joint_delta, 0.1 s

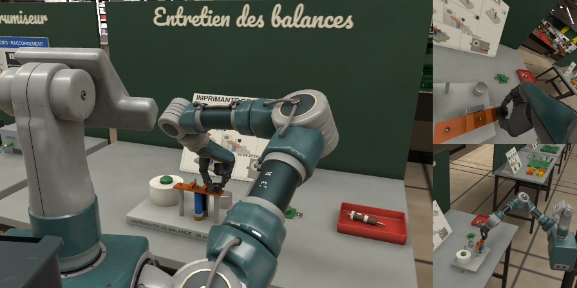R joints 123 26 -115 94 85 -97 117, 583 -118 142, 1 1 -100, 54 -84 0, 11, tips 9 28 123, 17 65 125, 7 45 62, -10 42 56, -22 42 51. Torso joints 559. Base. Camera -319 -221 572, 94 11 -33, 11 -99 0

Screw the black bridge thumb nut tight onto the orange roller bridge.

R496491499486511485523489t514533487i504470486m500500500r500500500l501500500 B500500500
